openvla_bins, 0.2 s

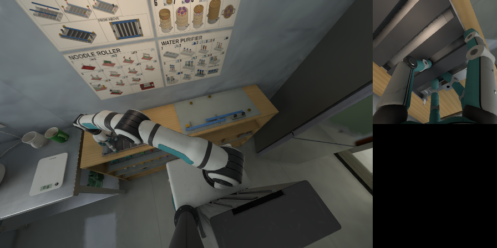R -519 116 865, 6 50 86, -96 27 -10, 36, tips 0 -26 147, 90 -29 145, 15 21 147, -15 21 146, -94 -30 143. Base. Camera 1631, 0 -51 -86

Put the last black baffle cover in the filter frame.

127 127 125 128 127 129 61 128 128 128 128 128 128 128 128 128 128 128 128 128 128 128 128 128 128
